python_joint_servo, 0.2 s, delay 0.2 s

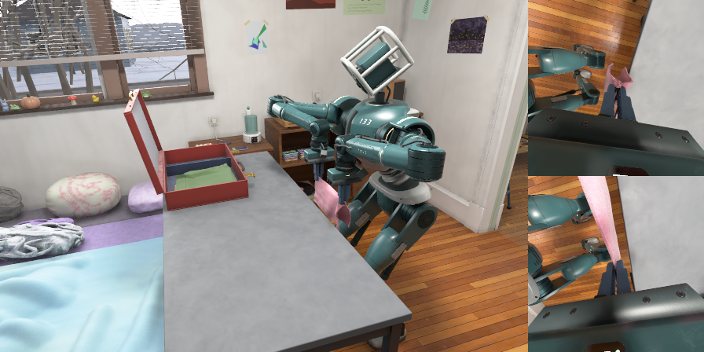R joints 101 18 -94 127 -82 84 18, 270 -17 96, 0 -1 -100, 100 0 0, 4. L joints 110 60 -105 144 97 -83 -7, 271 194 95, 0 0 -100, 100 -1 0, 7. Torso joints 286. Base. Camera 807 1139 666, -24 -88 -40, -96 28 -5
right.servo_j([1.766, 0.309, -1.644, 2.217, -1.427, 1.458, 0.318])
right.gripper.move(0.004)
left.servo_j([1.923, 1.042, -1.837, 2.522, 1.700, -1.455, -0.131])
left.gripper.move(0.007)
torso.move(0.286)
base.move(0.000, 0.000, 0.000)

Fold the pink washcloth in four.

right.servo_j([1.700, 0.318, -1.734, 2.182, -1.508, 1.395, 0.270])
right.gripper.move(0.000)
left.servo_j([1.819, 1.018, -1.907, 2.474, 1.577, -1.400, -0.148])
